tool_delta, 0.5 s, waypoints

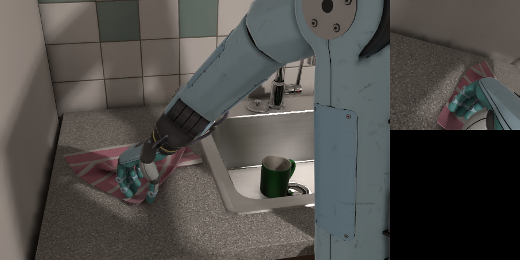R -110 529 680, 1 100 -1, -89 1 45, 30, tips 15 24 124, 21 70 125, 4 69 125, -13 70 122, -27 72 109. Camera 724, 0 49 87, 100 0 0

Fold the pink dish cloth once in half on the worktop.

R502500514500500500500t500499500i500500500m500500500r500500500l500500500
